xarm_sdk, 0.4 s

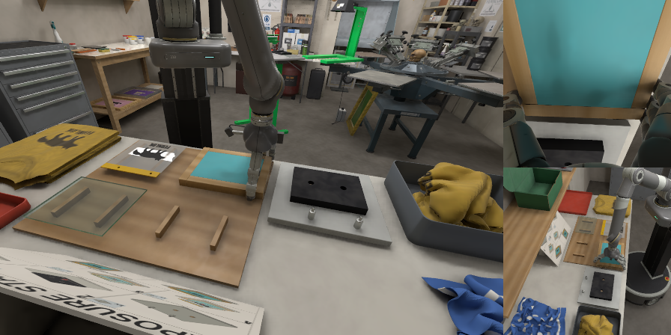R 527 177 21, 0 0 -100, -88 48 1, 152, tips 0 -115 160, 30 108 166, 0 108 166, -30 107 166. Base. Camera 1069 -29 435, -79 27 -56, 29 96 4
arm.set_servo_cartesian([527.2, 176.5, 21.1, 179.6, 0.1, -118.6])
arm.set_gripper_position(850)
arm.move_thumb(0.0, -114.5, 159.6)
arm.move_index(30.3, 107.8, 166.1)
arm.move_middle(0.0, 107.8, 166.1)
arm.move_ring(-30.3, 107.5, 166.2)
base.move(0.0, 0.0, 0.0)

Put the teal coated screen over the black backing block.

arm.set_servo_cartesian([534.0, 141.3, 20.0, 179.6, 0.1, -122.4])
arm.move_thumb(0.0, -93.4, 171.5)
arm.move_index(30.3, 96.0, 171.9)
arm.move_middle(0.0, 96.9, 172.0)
arm.move_ring(-30.3, 93.5, 173.3)
base.move(4.2, 0.1, 3.1)
